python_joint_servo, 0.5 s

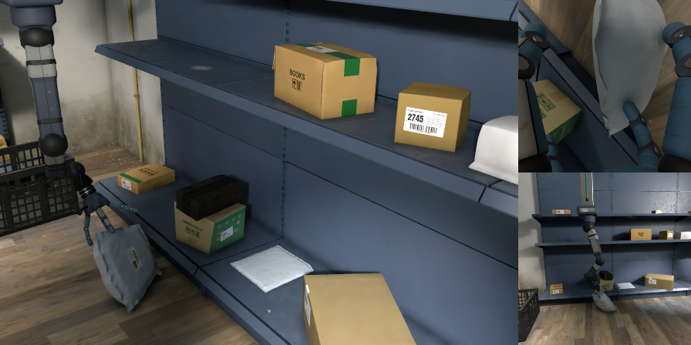R joints -79 -23 75 65 -67 -60, 141 -90 242, 26 -50 -82, 23 86 -46, 112, tips 0 -83 147, 83 0 147, 0 45 146, -115 0 128. Torso joints 12. Base. Camera -454 -1889 1217, 53 76 -38, 82 -57 1
arm.servo_j([-1.372, -0.409, 1.309, 1.140, -1.166, -1.053])
arm.gripper.move(0.112)
arm.move_thumb(0.000, -0.083, 0.147)
arm.move_index(0.083, 0.000, 0.147)
arm.move_middle(0.000, 0.045, 0.146)
arm.move_ring(-0.115, 0.000, 0.128)
torso.move(0.012)
base.move(0.000, 0.000, 0.000)

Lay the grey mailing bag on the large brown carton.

arm.servo_j([-1.364, -0.407, 1.304, 1.141, -1.162, -1.059])
arm.gripper.move(0.110)
arm.move_thumb(0.000, -0.082, 0.147)
arm.move_index(0.070, 0.000, 0.147)
arm.move_middle(0.000, 0.044, 0.146)
arm.move_ring(-0.115, 0.000, 0.129)
